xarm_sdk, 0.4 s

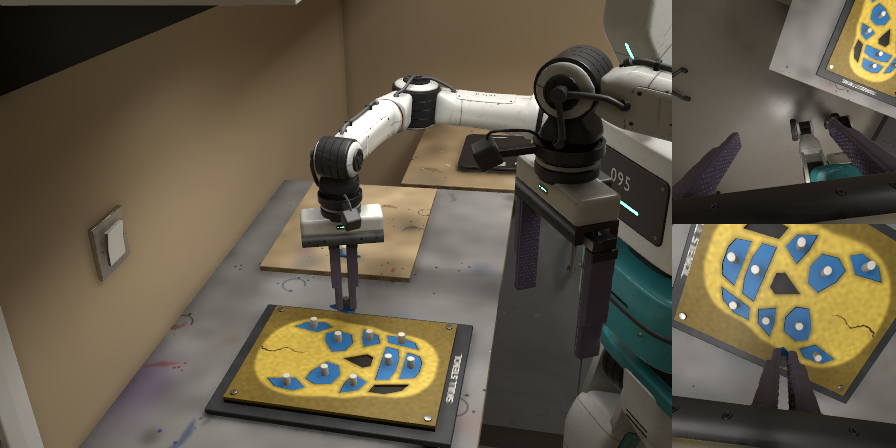R 514 -184 72, 0 -1 -100, 98 -20 0, 11. L 374 234 289, 0 0 -100, 0 -100 0, 128. Base. Camera 754 873 779, -19 -87 -46, -97 24 -6
right.set_servo_cartesian([513.5, -184.1, 72.2, 179.9, 0.5, 78.7])
right.set_gripper_position(70)
left.set_servo_cartesian([373.7, 233.8, 289.1, 180.0, 0.0, 0.1])
left.set_gripper_position(850)
base.move(0.0, 0.0, 0.0)

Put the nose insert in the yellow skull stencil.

right.set_servo_cartesian([517.7, -90.9, 69.0, 179.7, 0.1, 73.2])
right.set_gripper_position(0)
left.set_servo_cartesian([373.8, 233.8, 289.3, 179.9, 0.0, 0.1])
base.move(-0.1, 0.1, 0.0)
